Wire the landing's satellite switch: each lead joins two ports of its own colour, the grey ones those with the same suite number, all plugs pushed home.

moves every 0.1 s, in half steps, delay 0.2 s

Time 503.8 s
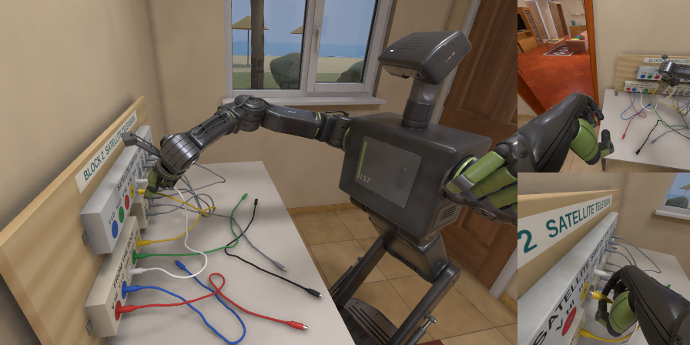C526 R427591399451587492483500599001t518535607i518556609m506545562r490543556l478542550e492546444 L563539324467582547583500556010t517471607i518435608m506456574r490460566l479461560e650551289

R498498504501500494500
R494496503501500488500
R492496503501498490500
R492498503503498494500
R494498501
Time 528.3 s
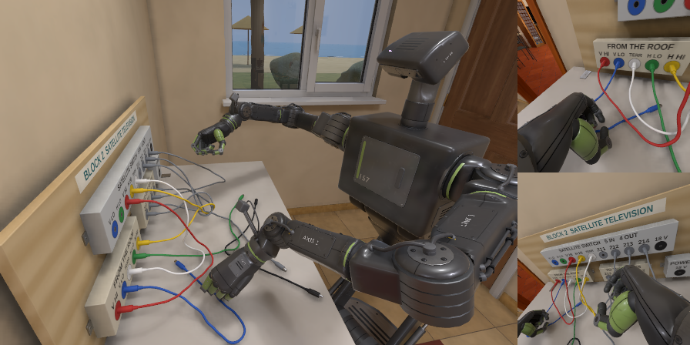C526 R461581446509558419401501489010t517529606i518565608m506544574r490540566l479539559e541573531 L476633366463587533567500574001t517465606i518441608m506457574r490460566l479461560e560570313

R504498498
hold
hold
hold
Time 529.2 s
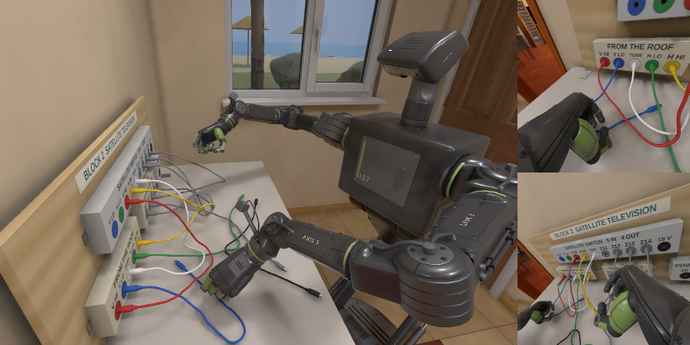C526 R461581447513558419401500484010t517529606i518565608m506544574r490540566l479539559e541573531 L476632366463587533567500574001t517465606i518441608m506457574r490460566l479461560e560570313

hold
L498514502t500495500i500505500
L491530505
L493534505i500505500
L496528502t500497500i500505499
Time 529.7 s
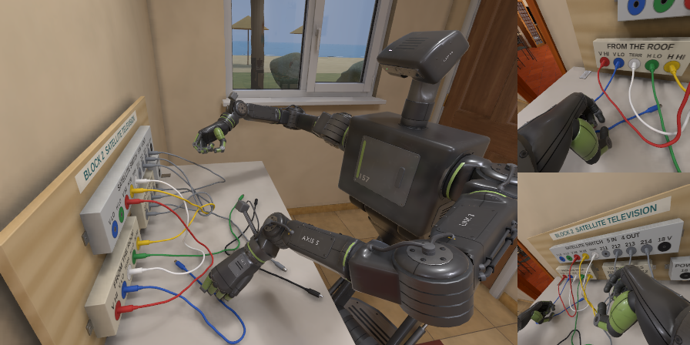C526 R462581447513558419401500484010t517529606i518565608m506544574r490540566l479539559e541573531 L475635366463587533567500574000t517463606i518443608m506457574r490460566l479461560e559572314

L500524500t500497500
L506520499t500497500i500503499e495508508
L525510490t501499498i501503498m500500499l500500499
L544506478t501496497i501505498m500500497r500500498l500500498
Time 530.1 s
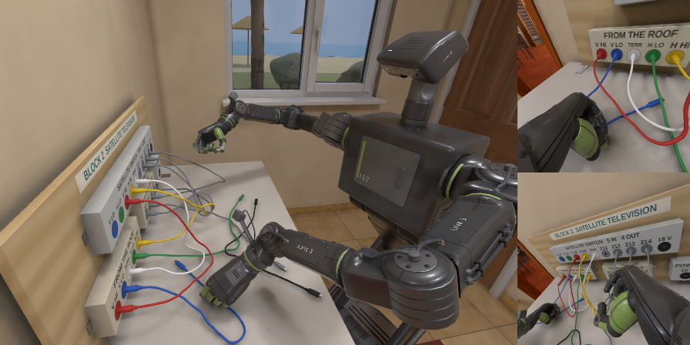C526 R461581447513558419401500484010t517529606i518565608m506544574r490540566l479539559e541573531 L474641367463587533567500574000t517459607i519447608m506457574r490460566l479461560e559575316

L555506471t501494496i501506497r500500497l501500497
L557504469t501494497m500500497l501499497
L557504471m500500497r500500497e533494463
L557504471m500500497r499500497l501499498e533496467
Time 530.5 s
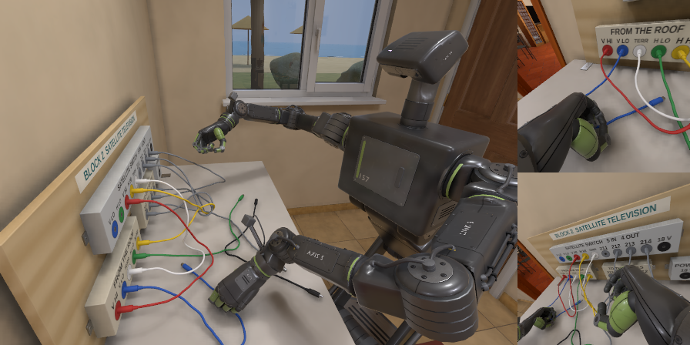C526 R462581447513558419401500484010t517529606i518565608m506544574r490540566l479539559e541573531 L482642362463587533567500574000t517459606i519449607m506457571r491460563l479461557e565575308

L557504471m500500497l500500498e537496465
L559504471m500500497r500500497l500500498e539500467
L559504469m500500497l500500498e541498468
L557504469m500500497r500499497l500499498e541496470
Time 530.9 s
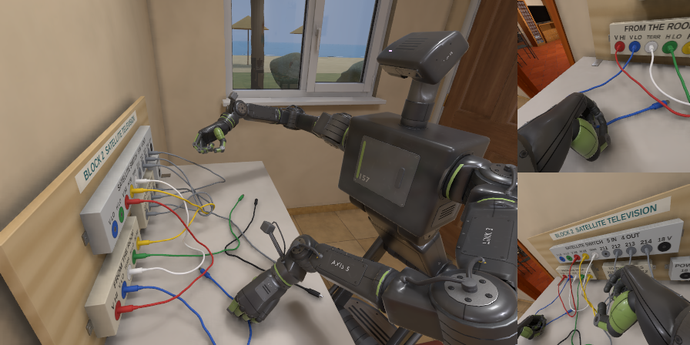C526 R461581447513558419401500484010t517529606i518565608m506544574r490540566l479539559e541573531 L493642356463587533567500574000t518459606i519449607m506457568r490460560l479460555e573574300

L557504469m500500497l500499498
L557504469m500499498l500499498
L559504469r500499498
L559504469m500499499l500499499
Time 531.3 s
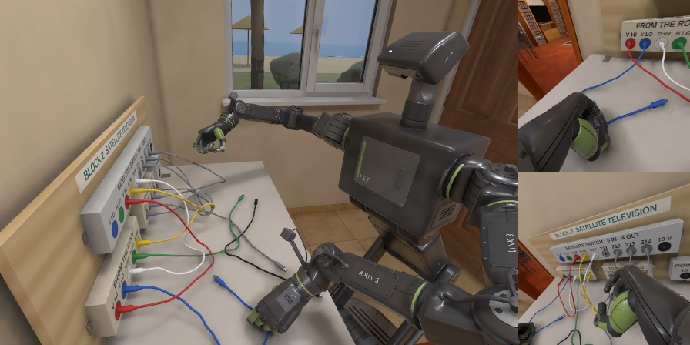C526 R462581447513558419401500484010t517529606i518565608m506544574r490540566l479539559e541573531 L504642350463587534567500574000t518459606i519449607m507457564r490459558l478459552e583573294

L557502471m500499499r500499499e550496476
L553496473e546488480
L534470483t500498498i500501499m500500502r500500501l500501501e534474483
L513438493t500506501i499492500m500500505r500501506l500501503e519462490
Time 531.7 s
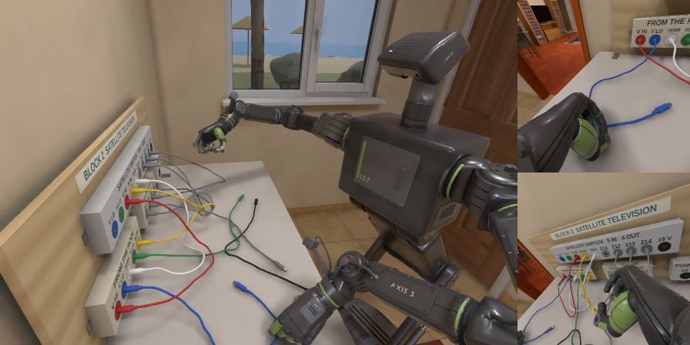C526 R462581447513558419401500484010t517529606i518565608m506544574r490540566l479539559e541573531 L516642344463587533567500574000t518459606i519449607m507455563r490458556l478458551e594572288

L502430500t500511501i498487501m500501510l501502507e509460495
L502440502m500501505r500501504l501501505e506466497
L502466500t500507500i499493501m500500503r500500502e504476496
Lm500500502r500500502l500500502
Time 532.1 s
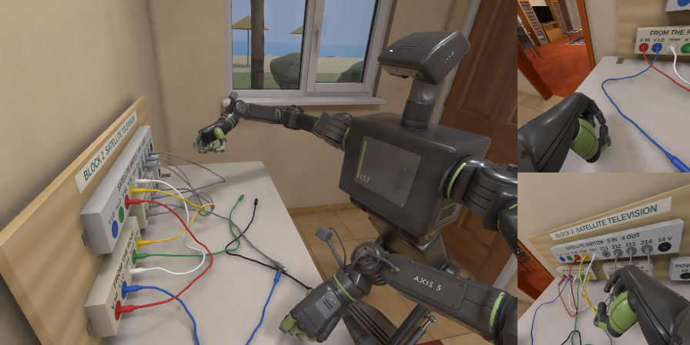C526 R462581447513558419401500484010t517529606i518565608m506544574r490540566l479539559e541573531 L519630343463587533567500574003t517466607i518440607m507456570r490459561l478460556e597565287

Lm500500504
Lr500500502
L502498498r500500502l500500501
hold
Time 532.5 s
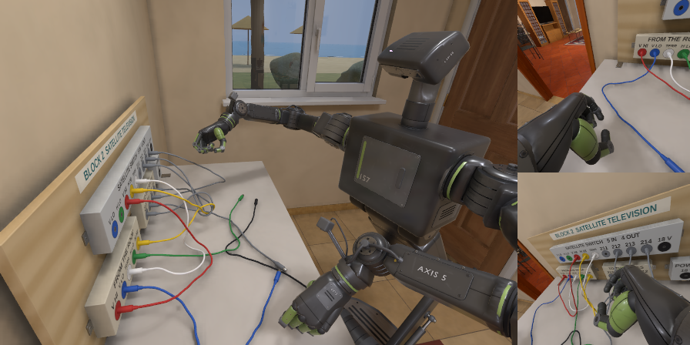C526 R462581447513558419401500484010t517529606i518565608m506544574r490540566l479539559e541573531 L519627343463587533567500574009t517470606i518435608m507456573r490459564l478460558e597563287

L502498498
L502498496r500501501l501501501
hold
hold
hold
